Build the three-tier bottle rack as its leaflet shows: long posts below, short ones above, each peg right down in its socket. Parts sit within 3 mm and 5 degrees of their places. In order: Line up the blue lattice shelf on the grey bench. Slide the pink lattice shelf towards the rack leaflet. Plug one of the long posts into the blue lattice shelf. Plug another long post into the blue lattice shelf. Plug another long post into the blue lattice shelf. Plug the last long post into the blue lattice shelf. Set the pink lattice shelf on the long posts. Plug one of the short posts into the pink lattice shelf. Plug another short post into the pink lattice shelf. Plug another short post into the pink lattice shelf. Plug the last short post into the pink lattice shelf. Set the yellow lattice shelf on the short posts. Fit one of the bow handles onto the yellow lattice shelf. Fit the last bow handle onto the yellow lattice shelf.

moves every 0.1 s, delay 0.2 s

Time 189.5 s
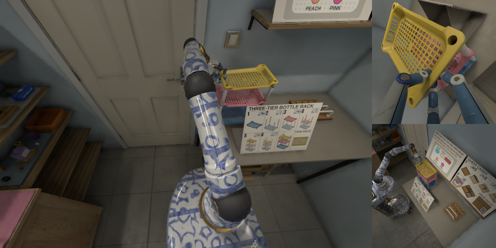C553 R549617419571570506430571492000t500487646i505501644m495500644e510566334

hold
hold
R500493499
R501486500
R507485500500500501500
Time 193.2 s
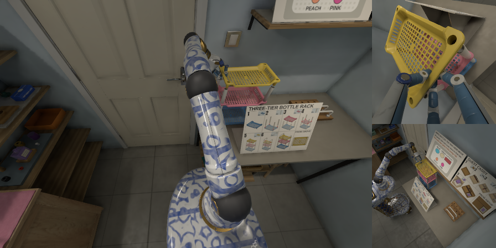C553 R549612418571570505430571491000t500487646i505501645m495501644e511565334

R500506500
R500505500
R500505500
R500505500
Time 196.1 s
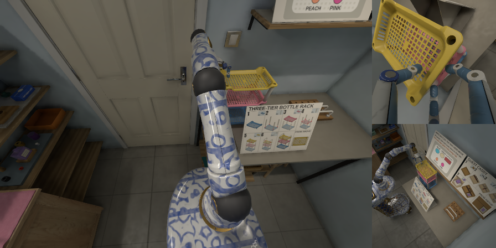C553 R548616418557582504418557493053t500464646i530517646m470517646e516563334

R500499500500500504500
R500499500500500504500
R500499500
hold
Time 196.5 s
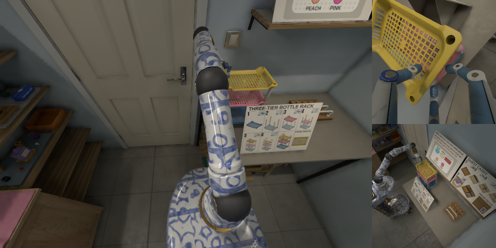C553 R548616418552586504415552493054t500464646i530518646m470517646e518563334

hold
R500490500500500501500
R499480500
R496474499
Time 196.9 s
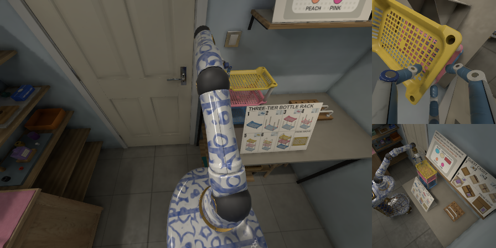C553 R547615418551586504414551492054t500464646i530518646m470517646e518562334

R493472498t500502500i499499500m502499500
R499477495505499503500t500505500i497498500m504498500
R509485492511499507500
R516490489514499509500t500504500i497498500m504498500
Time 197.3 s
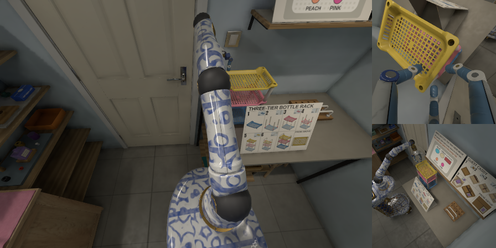C553 R546604418549587506413550493052t500466646i529517646m471517646e519563334

R518494489515498509500t500504500i497498500m504498500
R518496489515498510500i497498500m503498500
R519495489516498510500t500503499i496498499m504497499
R519495489516498510500t500509497i488493496m512493495
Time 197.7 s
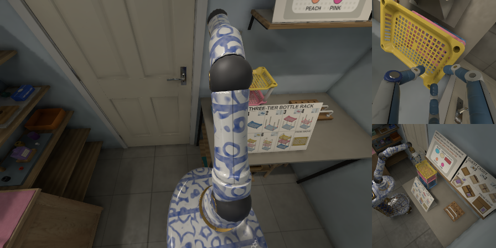C553 R552600414537589525408538500042t500471646i526515646m475514646e524547319

R518496490515498510500t500501500i499499500m502499500
R518496490514498509500t500505499i494497498m506497498
R518496491514498509500t500496502i505503503m494504503
R514497493511498507500
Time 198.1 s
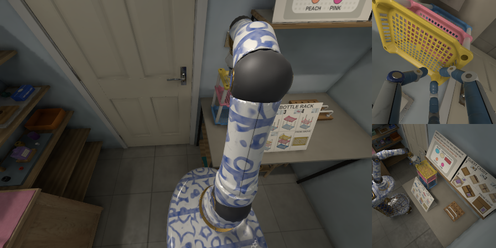C553 R560598410523585547403524504028t500476645i519511645m482510645e531537302

R510498495508499505500
R505499497i502501500
Rm499500500
hold
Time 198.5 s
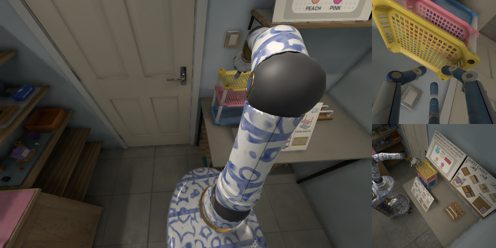C553 R566597408514579559401514506037t500474647i523513647m477513647e535533293

hold
hold
B500497500
B500492500
B500486500
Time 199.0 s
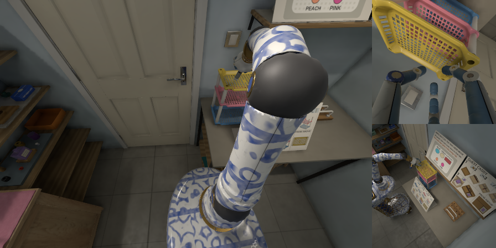C553 R566597408514579559401514505037t500473647i523514646m477513647e535533293

B500480500
B500475500
B500469500
B500465501
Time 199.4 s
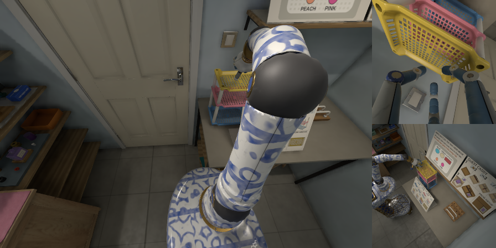C553 R566597408514579559401514505037t500473647i523514646m477513647e534533292

B500460501
B500456500
B500452500
B500449501
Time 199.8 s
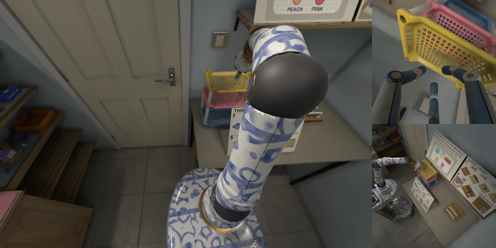C553 R566597408514579559401514505037t500473647i523514646m477513647e533533292

B500447501
B500445500
B500444500
B500443501
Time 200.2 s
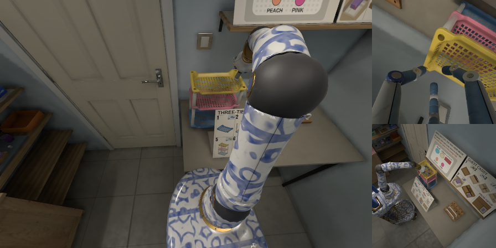C553 R566597408514579559401514505037t500473647i523514646m477513647e532533292

B500442501
B500443500
B500444500
B500447501
